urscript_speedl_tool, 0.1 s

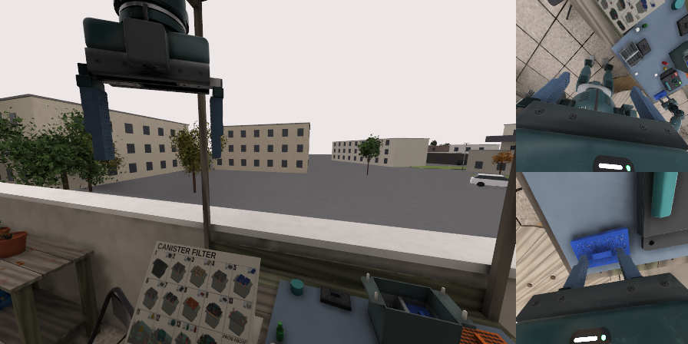R 625 548 119, 0 100 0, 30 0 95, 52. L -113 1 210, 0 100 0, 96 0 29, 110. Base. Camera 608, 0 14 99, 100 0 0

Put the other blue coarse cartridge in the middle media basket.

speedl(in_tool([0.002, 0.000, 0.057, 0.00, 0.00, 0.00]), a=5) # right
rq_move(135) # right
speedl(in_tool([0.000, 0.000, 0.000, 0.00, 0.00, 0.00]), a=5) # left
rq_move(0) # left
set_base([0.000, 0.000, 0.00])
